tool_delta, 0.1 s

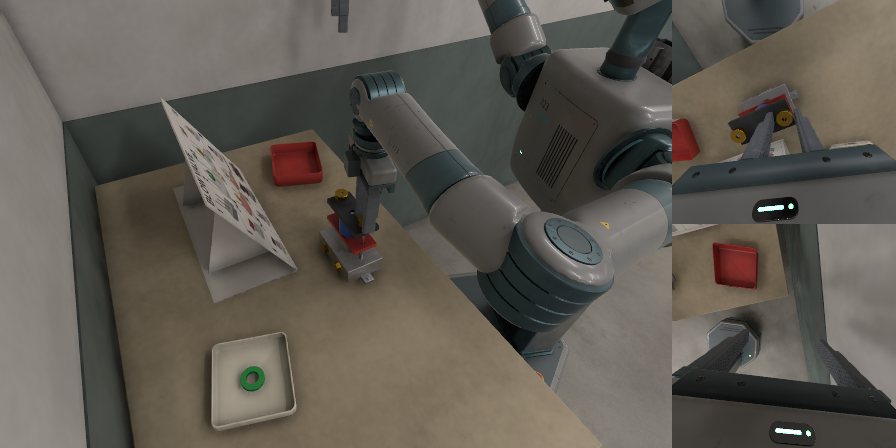R 16 347 1154, 0 100 0, -15 0 99, 128. L 70 532 546, 0 100 0, 23 0 -97, 38. Base. Camera 694, 2 71 71, 100 -2 0

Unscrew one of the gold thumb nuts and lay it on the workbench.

R500500500 L500499500500500578500 B500500500
